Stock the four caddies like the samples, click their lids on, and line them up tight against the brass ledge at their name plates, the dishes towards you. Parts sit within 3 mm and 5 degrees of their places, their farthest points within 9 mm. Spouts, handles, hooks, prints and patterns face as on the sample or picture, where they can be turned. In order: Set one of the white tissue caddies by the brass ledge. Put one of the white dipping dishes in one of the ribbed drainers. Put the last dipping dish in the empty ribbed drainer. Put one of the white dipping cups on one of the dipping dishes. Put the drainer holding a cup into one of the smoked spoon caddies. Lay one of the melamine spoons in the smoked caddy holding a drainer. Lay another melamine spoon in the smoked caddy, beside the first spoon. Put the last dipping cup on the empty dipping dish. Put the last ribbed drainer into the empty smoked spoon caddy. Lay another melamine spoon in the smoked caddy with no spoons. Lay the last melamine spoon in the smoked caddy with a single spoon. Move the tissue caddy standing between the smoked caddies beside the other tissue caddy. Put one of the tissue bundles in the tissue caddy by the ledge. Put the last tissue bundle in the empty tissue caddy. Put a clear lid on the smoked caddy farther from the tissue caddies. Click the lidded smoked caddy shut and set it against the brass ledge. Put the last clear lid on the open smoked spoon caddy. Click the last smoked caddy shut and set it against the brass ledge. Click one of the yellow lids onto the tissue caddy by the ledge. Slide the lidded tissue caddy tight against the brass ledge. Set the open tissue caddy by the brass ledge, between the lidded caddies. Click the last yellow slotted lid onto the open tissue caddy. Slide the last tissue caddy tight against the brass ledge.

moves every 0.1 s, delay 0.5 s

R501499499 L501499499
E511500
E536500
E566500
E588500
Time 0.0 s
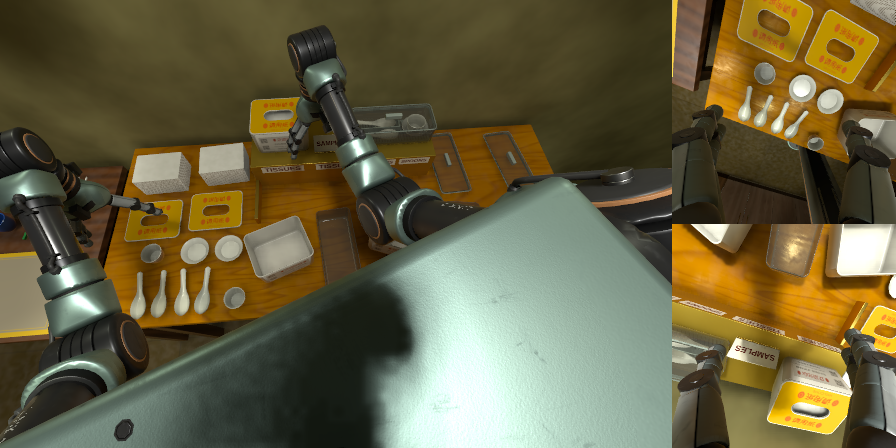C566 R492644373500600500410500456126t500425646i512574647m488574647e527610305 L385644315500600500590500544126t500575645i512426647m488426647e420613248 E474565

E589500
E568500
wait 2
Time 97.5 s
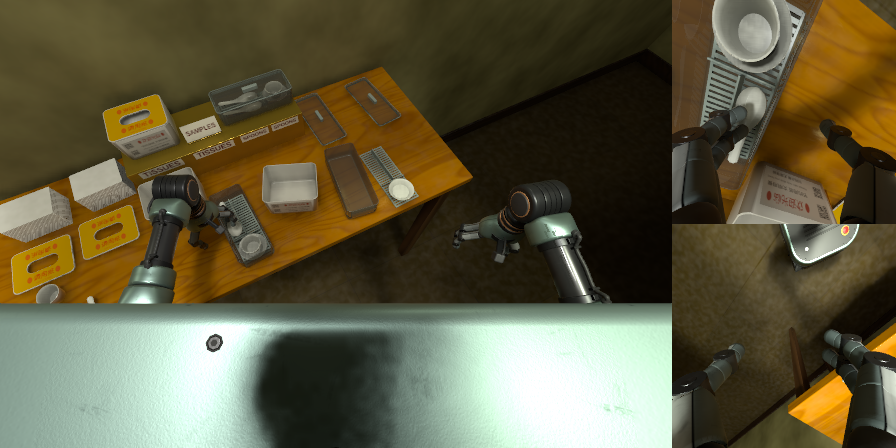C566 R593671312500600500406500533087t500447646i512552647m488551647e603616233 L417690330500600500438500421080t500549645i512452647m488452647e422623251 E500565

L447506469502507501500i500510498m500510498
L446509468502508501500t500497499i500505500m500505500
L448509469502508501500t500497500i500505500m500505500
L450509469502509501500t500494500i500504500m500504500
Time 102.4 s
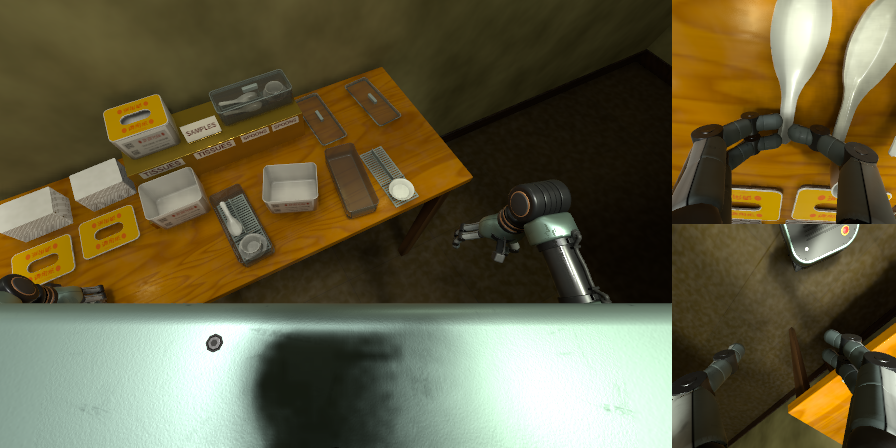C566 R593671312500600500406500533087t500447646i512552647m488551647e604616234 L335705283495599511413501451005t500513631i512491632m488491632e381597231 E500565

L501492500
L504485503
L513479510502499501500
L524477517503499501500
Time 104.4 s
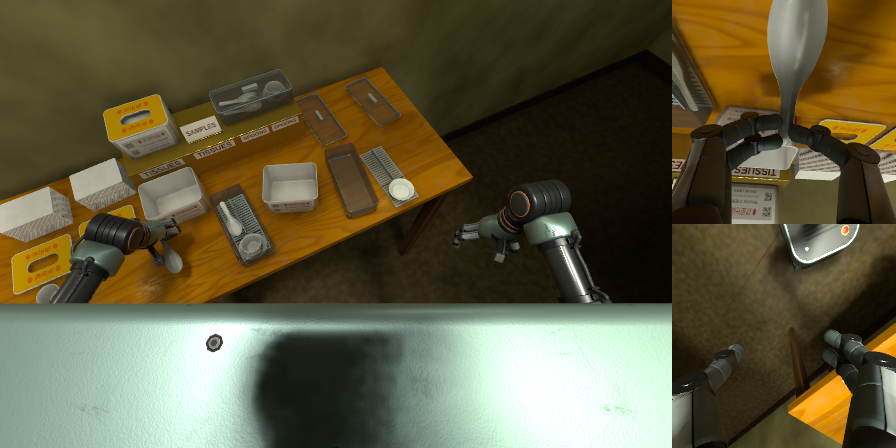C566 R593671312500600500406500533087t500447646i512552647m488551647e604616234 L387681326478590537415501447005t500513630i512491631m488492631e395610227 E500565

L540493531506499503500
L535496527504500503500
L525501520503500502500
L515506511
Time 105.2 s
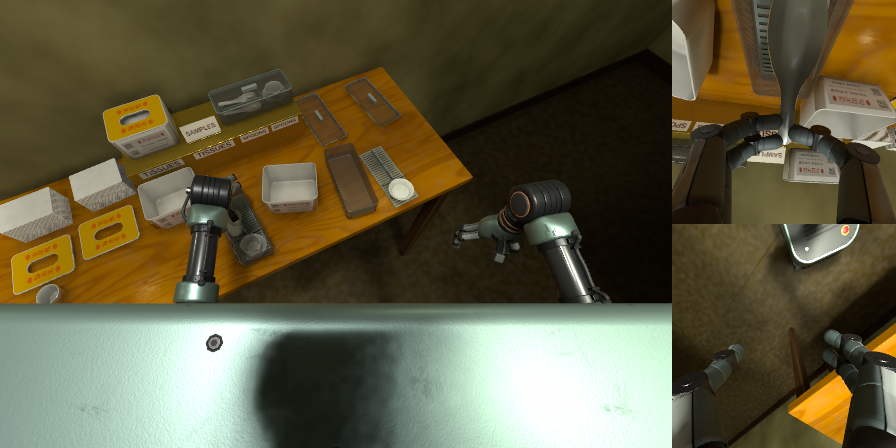C566 R593671312500600500406500533087t500447646i512552647m488551647e603616233 L424672355467579552416501445005t500513630i512491631m488492631e442627245 E500565

hold
hold
L498500499
L497500499
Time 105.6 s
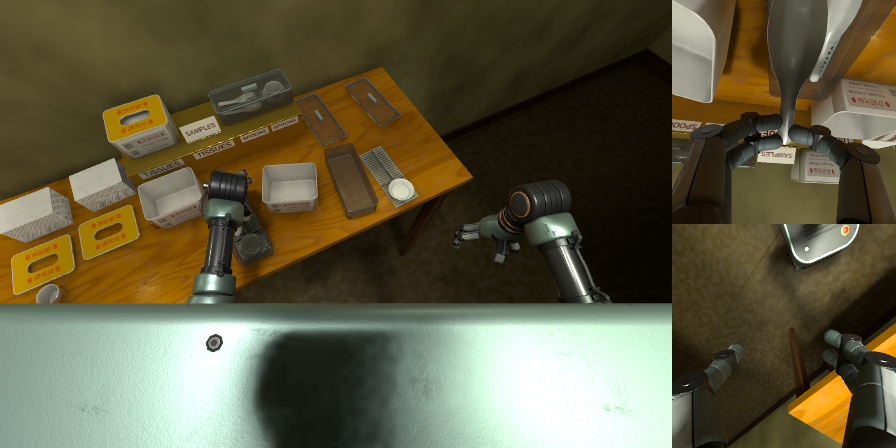C566 R593671312500600500406500533087t500447646i512552647m488551647e603616233 L428674359467578553416502445005t500513630i512491631m488492631e447627248 E500565

hold
hold
hold
hold
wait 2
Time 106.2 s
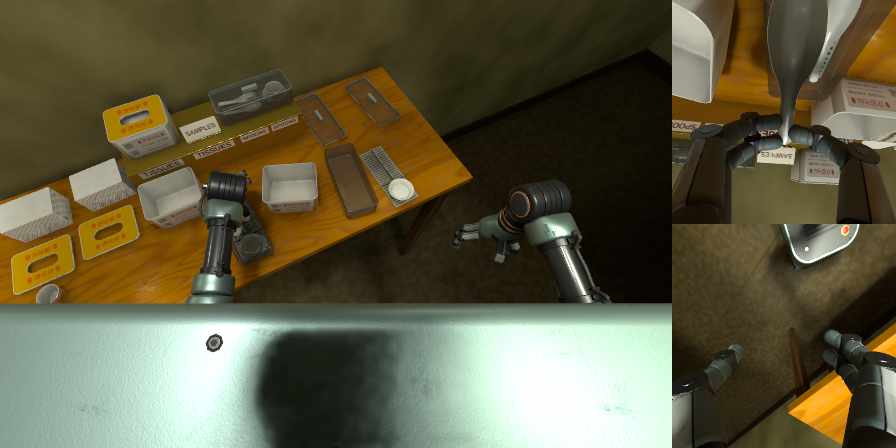C566 R593671312500600500406500533087t500447646i512552647m488551647e603616233 L427674358467578553416502445005t500513630i512491631m488492631e446627248 E500565

L500508499
L501518498500501500500
L501527499
L500533499
L500527499
L500520498
L500509499
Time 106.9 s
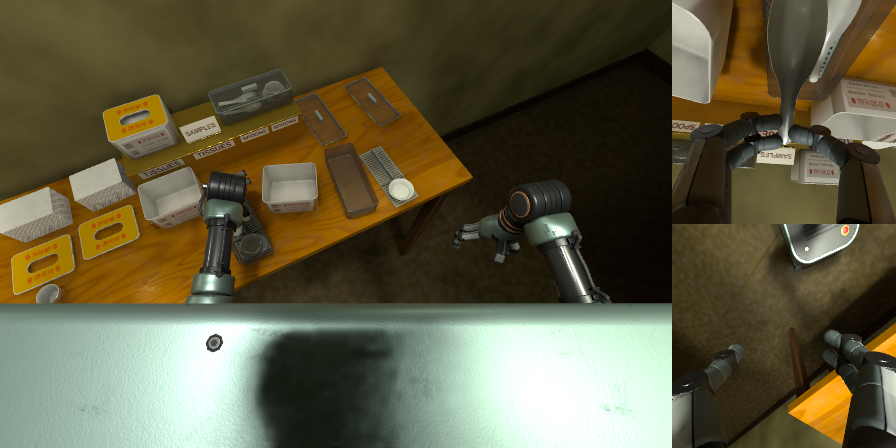C566 R593671312500600500406500533087t500447646i512552647m488551647e603616233 L427675358467578553416502445005t500513630i512491631m488492631e446627248 E500565

hold
L499499499
hold
Lt500498499i500502499m500501499
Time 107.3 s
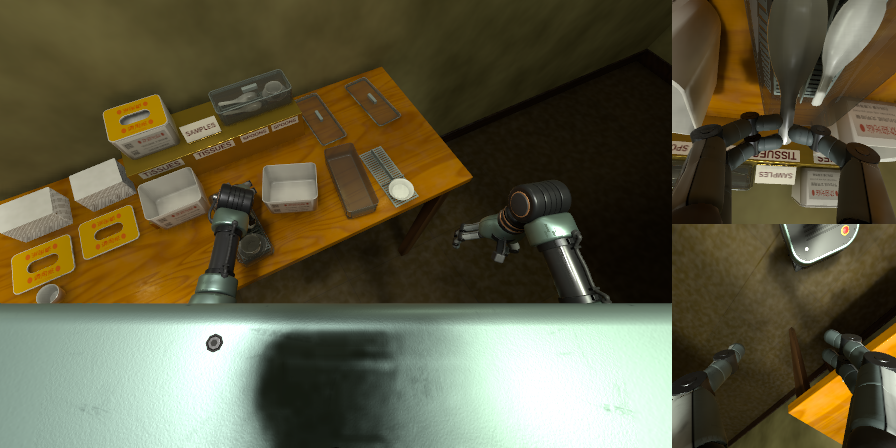C566 R593671312500600500406500533087t500447646i512552647m488551647e603616233 L428688358467578553416501446005t500513630i512491631m488492631e446627249 E500565

Lt500499500i500501500m500501500
Lt500501500i500499500m500499500
Lt500502500i500498500m500497500
Lt500504500i500496500m500496500
Lt500508500i500492500m500491500
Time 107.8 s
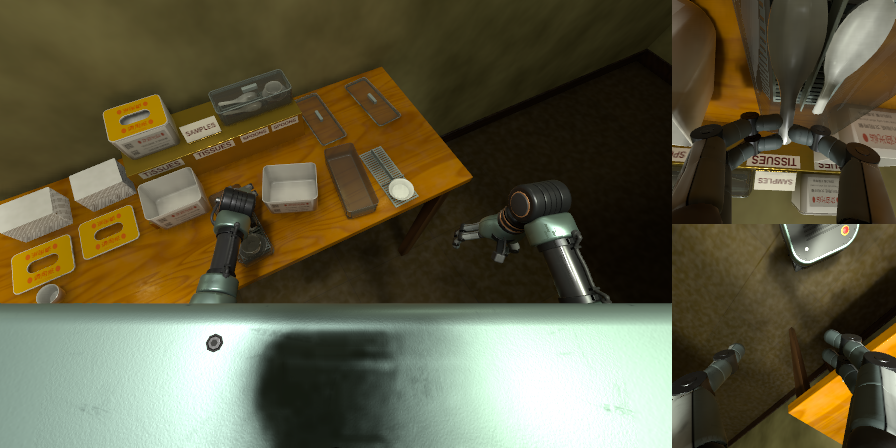C566 R593671312500600500406500533087t500447646i512552647m488551647e603616233 L428690358467578553416502446005t500513630i512491631m488492631e446627250 E500565

Lt500506500i500492500m500491500
hold
hold
Lm500499500
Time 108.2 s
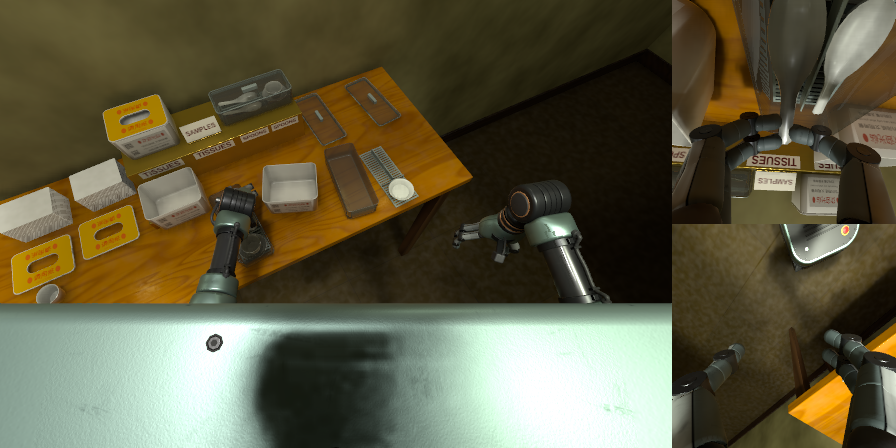C566 R593671312500600500406500533087t500447646i512552647m488551647e603616233 L428690358467578553416502446007t500514630i512489631m488490631e446627250 E500565

hold
hold
hold
hold
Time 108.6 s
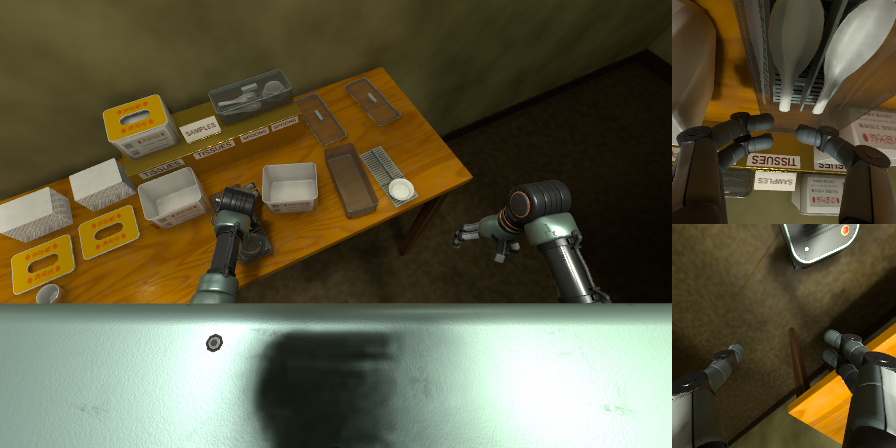C566 R593671312500600500406500533087t500447646i512552647m488551647e603616233 L428690358467578553416502446022t500520630i512482631m488481631e446627250 E500565

L500494499
L499487498
L498480494499500499500
L496475489497500498500
L491475476493500496500
L486479463488499493500
L483484454483499490500
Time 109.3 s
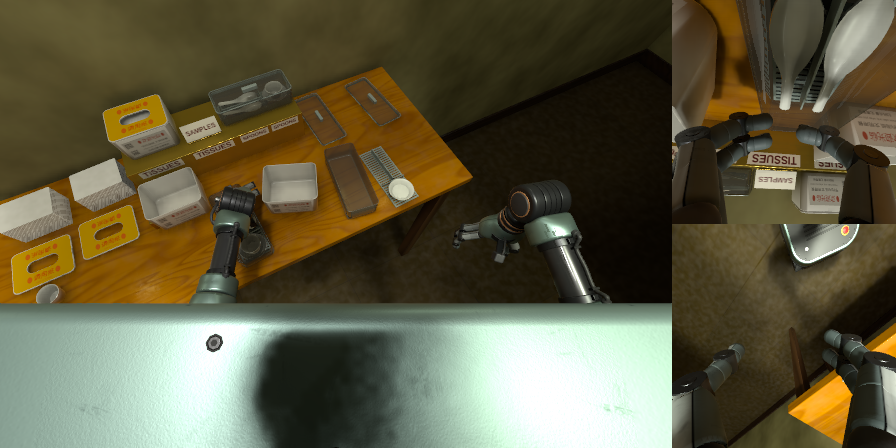C566 R593671312500600500406500533087t500447646i512552647m488551647e603616233 L428689358467578553416502446023t500521630i512481631m488481631e446627249 E500565

L482488451480500488500
L481490450479500487500
L481490450479500487500
L482491452481499488500
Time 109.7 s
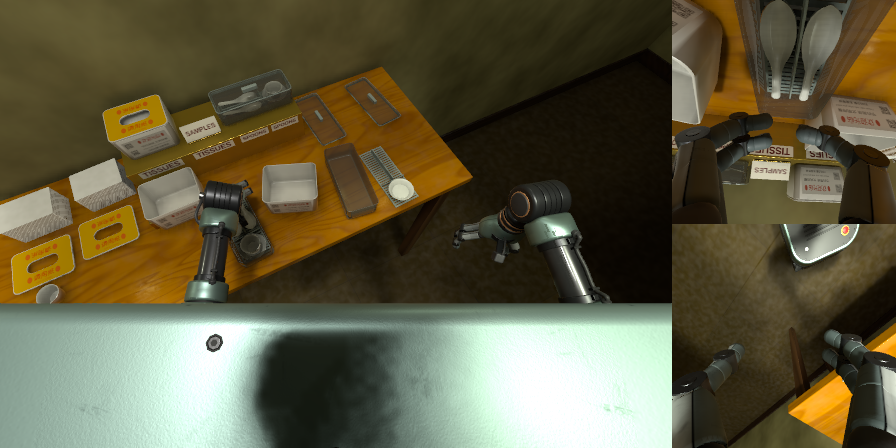C566 R593671312500600500406500533087t500447646i512552647m488551647e603616233 L425679351471583547416501446023t500521630i512481631m488481631e443627245 E500565

L484492458484499490500
L488493468489499493500
L492495478493500496500
L496497488
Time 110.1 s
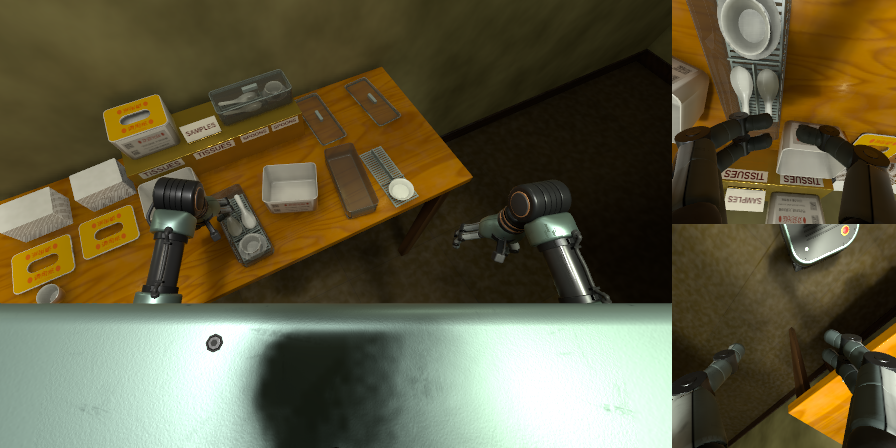C566 R593671312500600500406500533087t500447646i512552647m488551647e603616233 L419674330486597522416500445023t500521630i512481631m488481631e426625239 E500565

hold
hold
hold
hold
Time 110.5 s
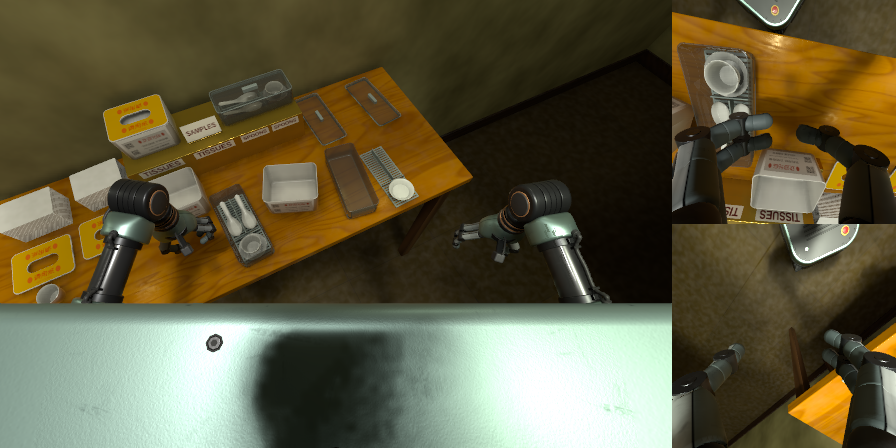C566 R593671312500600500406500533087t500447646i512552647m488551647e604616234 L414672314499600502417500445023t500521630i512481631m488481631e406618234 E500565

hold
B500502502
B501507508
B502516518
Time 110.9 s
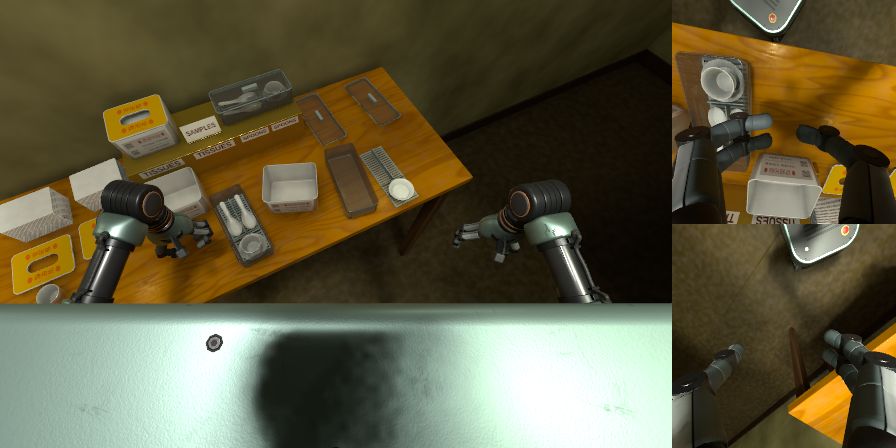C566 R593671312500600500406500533087t500447646i512552647m488551647e603616234 L413671312499600500416500445023t500521630i512481631m488481631e402616233 E500565

B503525528
B503533537
B504540545
B504547553
B504554561
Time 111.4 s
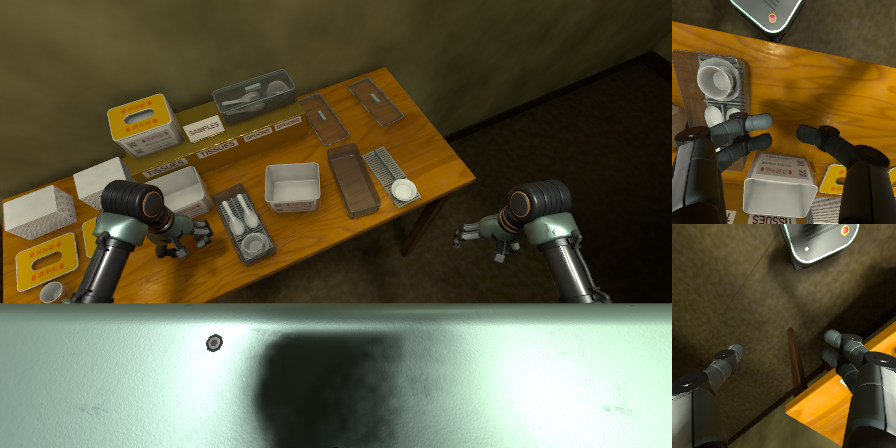C566 R592672312499600500406500533087t500447646i512552647m488551647e603616233 L412671312499600500417499445023t500521630i512481631m488481631e402616234 E500565

B504558566
B504563572
B504567576
B504569579
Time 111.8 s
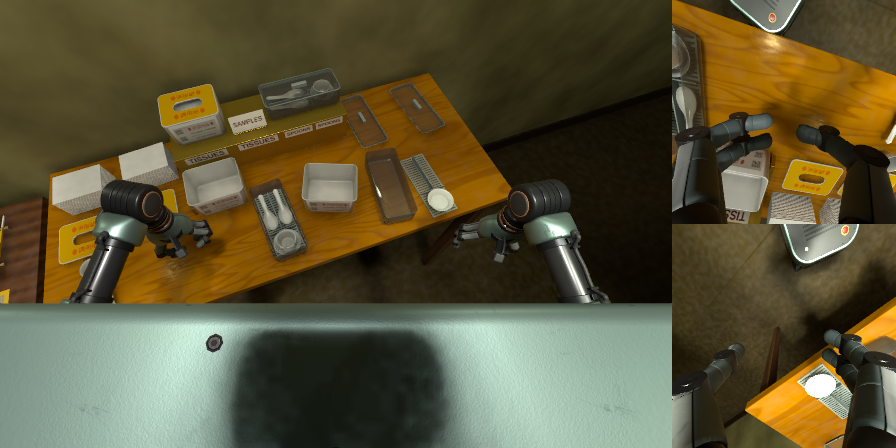C566 R592671312500600500406500533087t500447646i512552647m488551647e605616231 L412671312499600500417499445023t500521630i512481631m488481631e404616235 E500565

B504570580
B504572582
B504570580
B504570580
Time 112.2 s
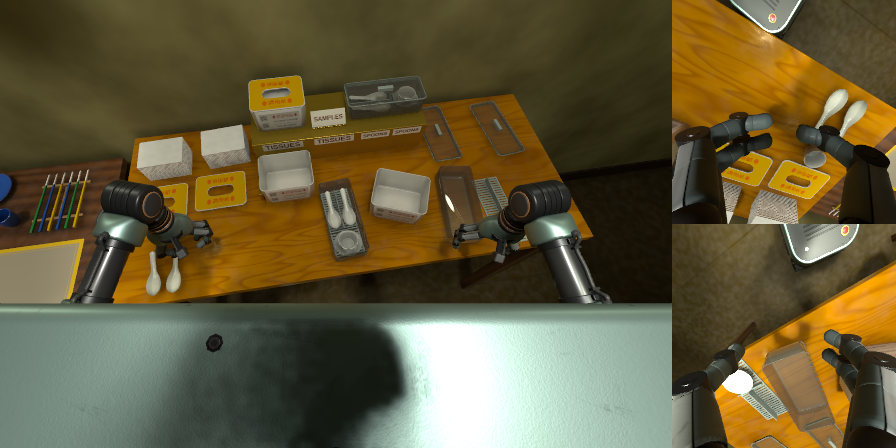C566 R592672312500600500406500533087t500447646i512552647m488551647e606616229 L412671312499600500417499445023t500521630i512481631m488481631e405616235 E500565

B503568578
B504565574
B504560569
B504555563
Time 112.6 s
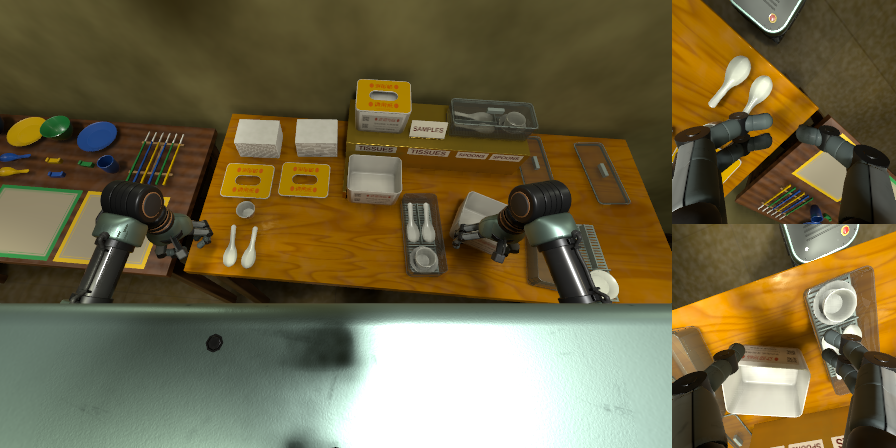C566 R593671312500600499406500533087t500447646i512552647m488551647e608616229 L413671312500600500417500445023t500521630i512481631m488481631e407616235 E500565

B503548556
B504542548
B504534539
B503526530
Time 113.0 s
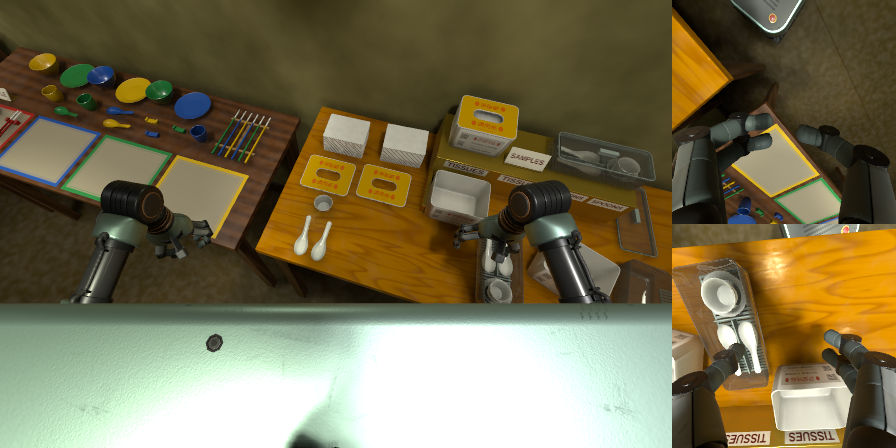C566 R593671312500600500406500533087t500447646i512552647m488551647e608616230 L413671312500600500417500445023t500521630i512481631m488481631e406616235 E500565

B501517521
B501509511
hold
hold
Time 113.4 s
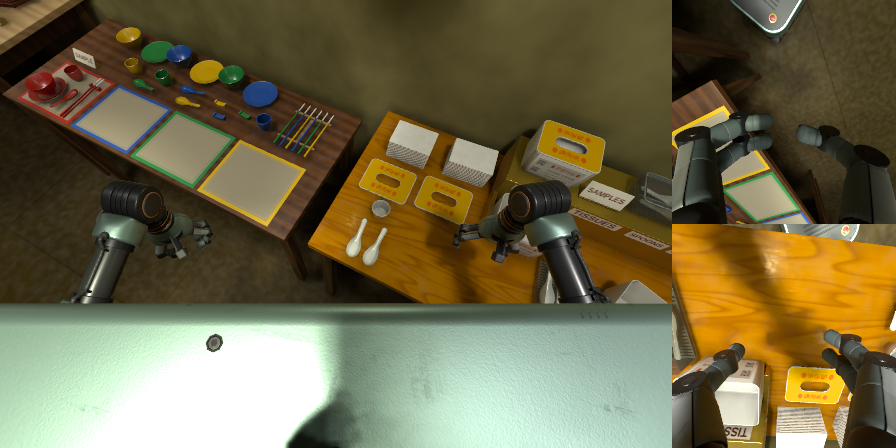C566 R593671312500600500406500533087t500447646i512552647m488551647e607616231 L413671312500600500417500445023t500521630i512481631m488481631e405616234 E500565

hold
hold
hold
hold
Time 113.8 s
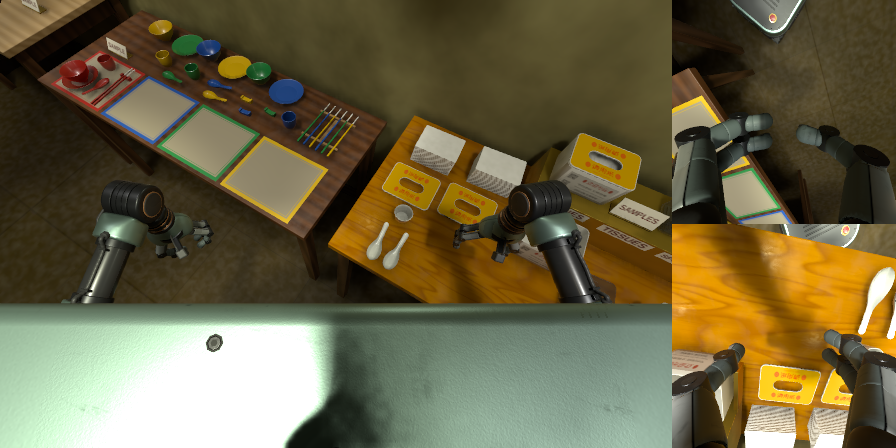C566 R594671312500600500406500533087t500447646i512552647m488551647e605616233 L414671312500600500417500445023t500521630i512481631m488481631e404616233 E500565

hold
hold
hold
R495502505500502500500t500506500i500497500m500497500
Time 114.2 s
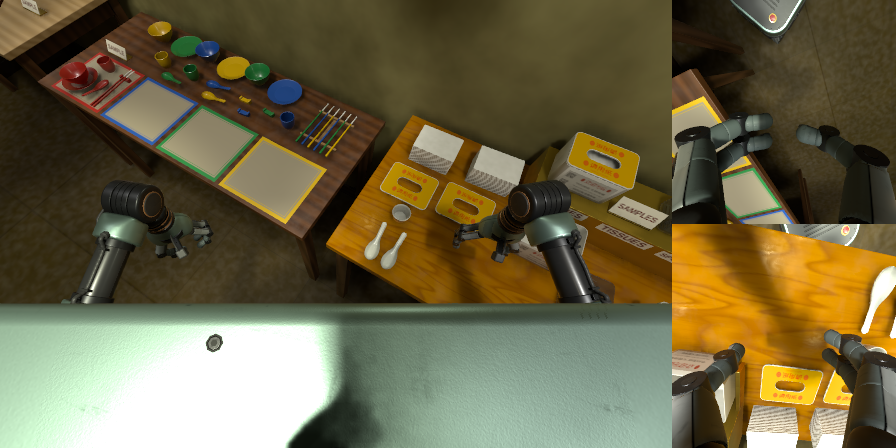C566 R593671312500600500406500533087t500447646i512552647m488551647e603616233 L413671312499600500417500445023t500521630i512481631m488481631e402616233 E500565

R486506513500506500500t500507500i500490500m500491500
R476509524500511500500m500496500
R467513532500517500500t500502500i500496500m500496500
R462515537500521499500i500497500m500496500
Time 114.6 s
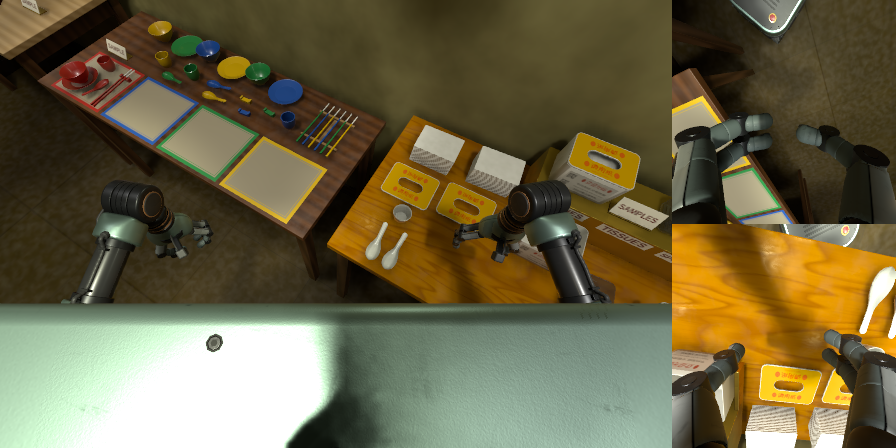C566 R593671312500600500406500533087t500447646i512552647m488551647e604616234 L413671312500600500417500445023t500521630i512481631m488481631e403616233 E500565

R460516540500525499500t500501500
R459516541501526500500t500502500
R460517540501526500500t500504500
R462518538501523500500i500496500m500497500
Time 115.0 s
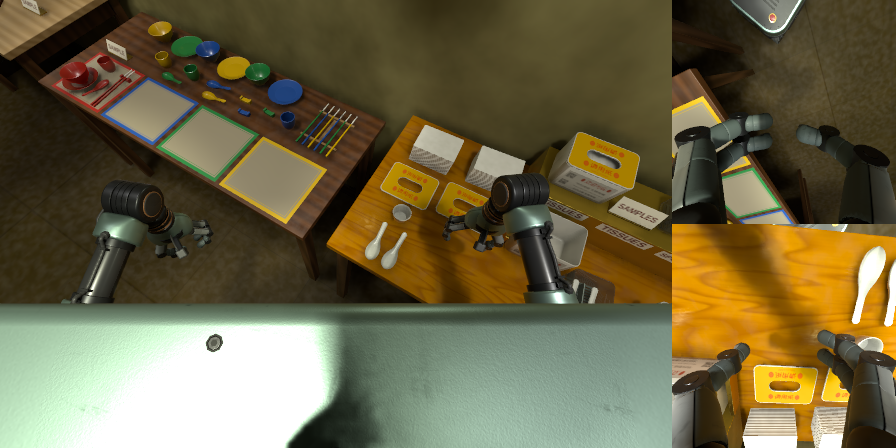C566 R585675320499600500410500544074t500453646i512544647m488546647e593621239 L413671312499600500417500445023t500521630i512481631m488481631e402616234 E500565

R467518533501518500500i500500499m500500499
R476517524501512500500
R486515514501507500500i500502500m500501500
R494509505
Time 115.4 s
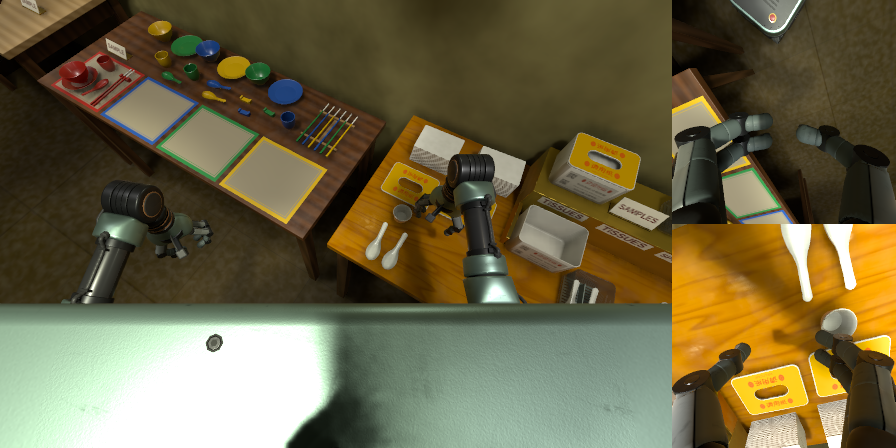C566 R569682337500600499432500573071t500454646i512542647m488542647e571625255 L413671312500600500417500445023t500521630i512481631m488481631e403616233 E500565

R499502500
hold
hold
hold
